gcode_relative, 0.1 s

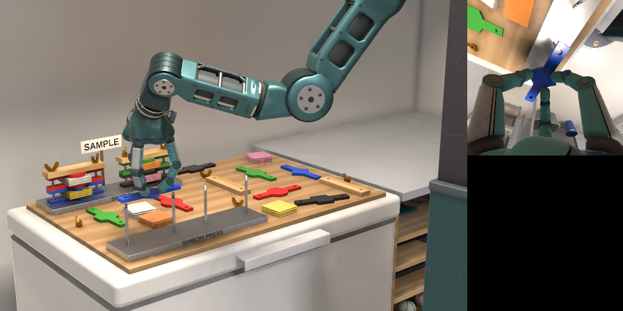R 407 360 141, 0 0 -100, -99 11 0, 33, tips 0 -32 152, 18 11 152, -19 11 153. Base. Camera -768 1239 618, 70 -66 -27, -69 -73 -1

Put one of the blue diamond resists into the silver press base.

G91 G1 X0.0 Y0.0 Z-2.0 A0.0 B0.0 C0.0 S18.5
